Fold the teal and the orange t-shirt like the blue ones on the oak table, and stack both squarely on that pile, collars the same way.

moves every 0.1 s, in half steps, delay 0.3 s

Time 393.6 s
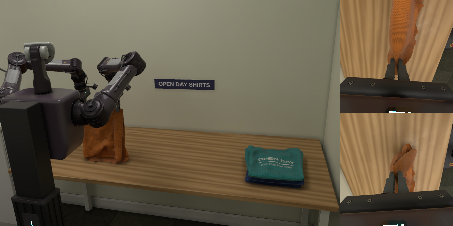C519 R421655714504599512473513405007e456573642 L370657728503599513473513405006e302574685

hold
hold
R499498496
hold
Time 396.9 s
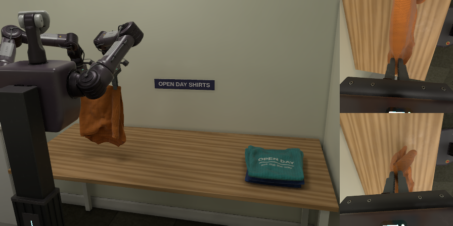C519 R420622714503599513474514405007e456540641 L370624728504599514473514405006e302541684

hold
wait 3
B501498499
B504494496
B508488493
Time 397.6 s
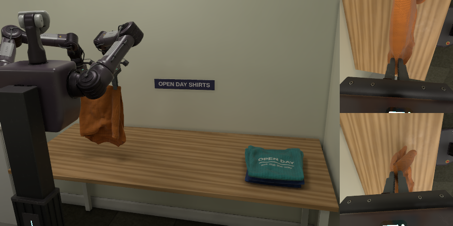C519 R420622714503599513474514405007e456540641 L370624728504599514473514405006e302541684

B511482490
B514476487
B517471483
B520467480
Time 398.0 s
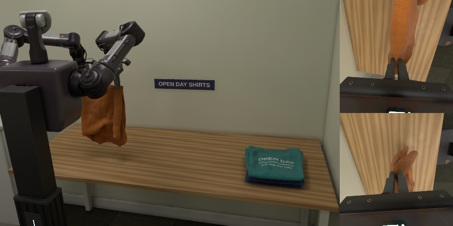C519 R427622715504599513472514405007e462540641 L377624730504599513472514405006e310541687

B523463478
B525459477
B527455474
B529451472
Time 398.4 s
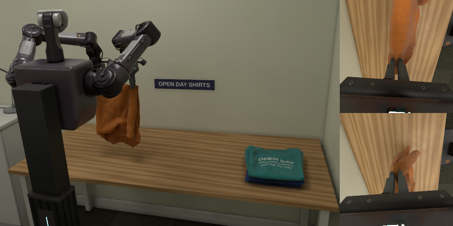C519 R448622715504599513467514407007e475540639 L399624732505599513467514407006e325541692

B531448470
B532445468
B533442466
B535440465
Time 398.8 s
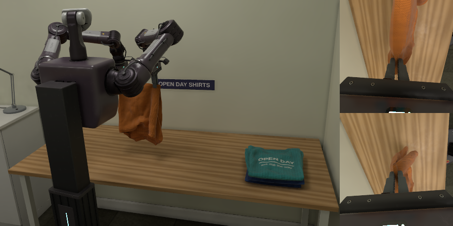C519 R486622713506599513458514410007e509540634 L438624735506599513458514410006e365541702

B536440465
L499498496500500500490 B536439465
L499498498 B536438465
B536439465
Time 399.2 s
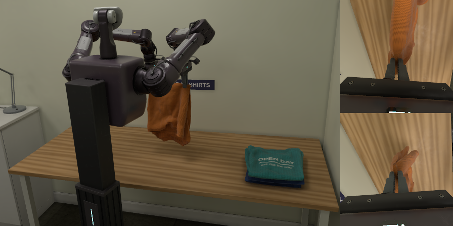C519 R523622707507599512450514414007e534540628 L478624733507599512450514415006e395541707

B535440465
B534441466
B534442467
B533444468
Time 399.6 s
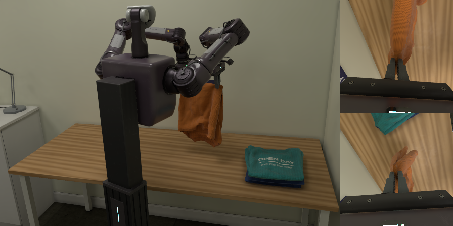C519 R566622696508599511441514420007e568540616 L524624727508599511441514420005e439541710

B531447469
B529450471
B528454473
B526458475
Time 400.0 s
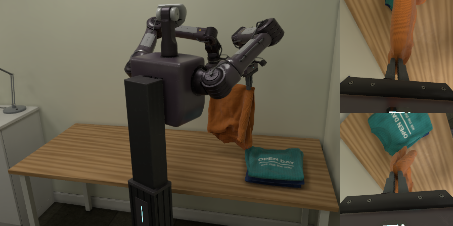C519 R604622681509599511433514427007e598540601 L565624716509599510433514427005e479540708

B523462478
B520466481
B517471483
B515476486
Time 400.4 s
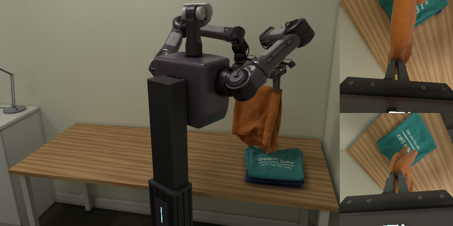C519 R633622666510599510427514433007e622540587 L598624705510599510428514432005e513540703

B512481489
B508487492
B505492495
hold
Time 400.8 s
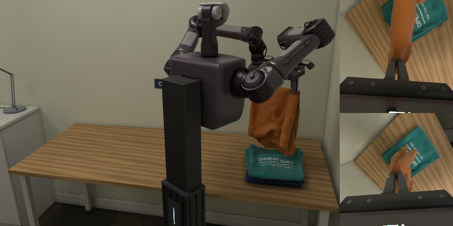C519 R650622656510599509424514436007e636540577 L617623696510599509424514436005e533540699

hold
hold
hold
hold
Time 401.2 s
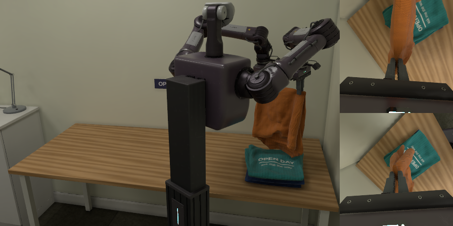C519 R654622654510599509423514437007e641540574 L621624694511599509424514437005e540540697

hold
hold
hold
hold
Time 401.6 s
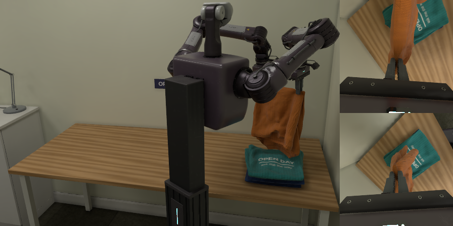C519 R654622654511599509424514437007e640540574 L621624695511599509424514437005e540541697

L496498499
hold
hold
hold
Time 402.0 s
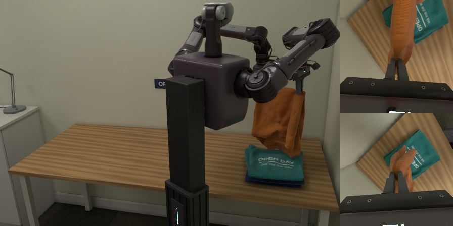C519 R654622654511599509424514437007e640540574 L621624695511599509424514437005e540541697

hold
hold
hold
hold
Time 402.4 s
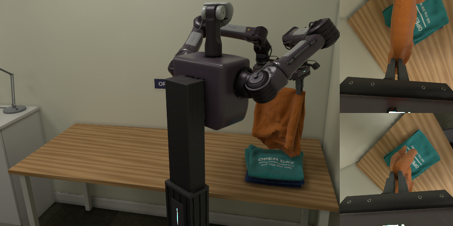C519 R654622654511599509424514437007e640540574 L621624695511599509424514437005e540541697

hold
hold
hold
hold
hold
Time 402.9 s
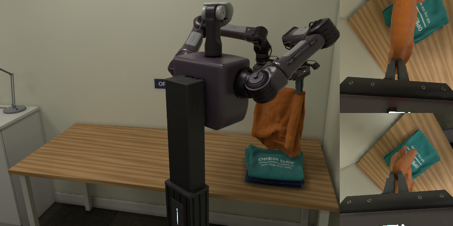C519 R654622654511599509424514437007e640540574 L621624695511599509424514437005e540541697

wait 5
R499500502500498500500 L496498499500498500500
R502498509500494500500 L494498498500494500500
R502498515502490499500 L494498500502490499500
R503498519502488499500 L491498502502488499500
R506498522502486499500 L491498502502488499500
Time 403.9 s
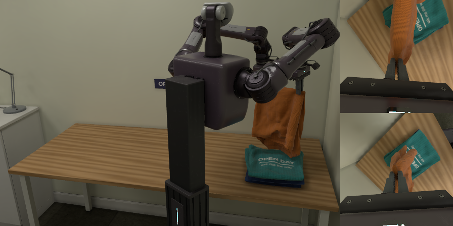C519 R654622655511599509424514437007e640540574 L621624695511599509424514436005e540541697

R507498527502484499500 L491498502502486499500
R507498527502484499500 L489498501502484499500
R507498527503484497500 L489498501502484499500
R507498527503484497500 L489498501502484499500
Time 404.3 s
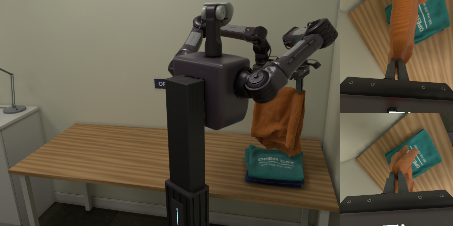C519 R656622659510599511430515430007e640540577 L620624695510599511430515430005e539541698

R506498524502484499500 L491498502502482499500e502494494
R506498524502484499500 L491498502502482499500e503488490
R507496527502482499500 L491498502503484497500e502490492
R508498525502482499500 L489498501503484497500e501498496
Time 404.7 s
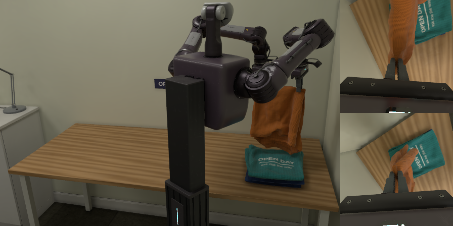C519 R658622666510598514440517422007e638541582 L618624696510599514439517422005e538541698

R505498526502484499500 L489498501502484499500e505502497
R505498526503484497500 L491498502502484499500e507502498
R507498527503484497500 L491498502502482499500
R508498525502484499500 L489498501502482499500
